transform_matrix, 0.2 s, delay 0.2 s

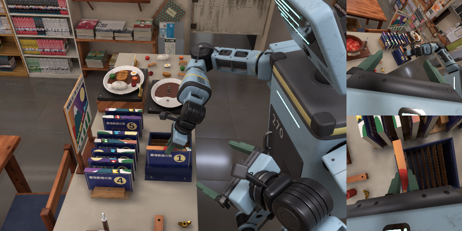R 443 -164 142, 40 -6 -91, -11 -99 1, 20. L 360 215 478, 45 -79 -42, -68 -60 41, 110. Base. Camera 506 628 977, -7 -76 -64, -100 8 2
right matrix: 0.909 -0.113 0.401 0.443 -0.100 -0.994 -0.055 -0.164 0.404 0.010 -0.915 0.142; gripper: 0.020
left matrix: 0.576 -0.684 0.446 0.360 -0.107 -0.605 -0.789 0.215 0.810 0.407 -0.422 0.478; gripper: 0.110
base: 0.000 0.000 0.000

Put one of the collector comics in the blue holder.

right matrix: 0.909 -0.113 0.401 0.443 -0.099 -0.994 -0.054 -0.164 0.405 0.009 -0.914 0.137; gripper: 0.000
left matrix: 0.576 -0.685 0.447 0.360 -0.107 -0.605 -0.789 0.215 0.810 0.407 -0.422 0.478
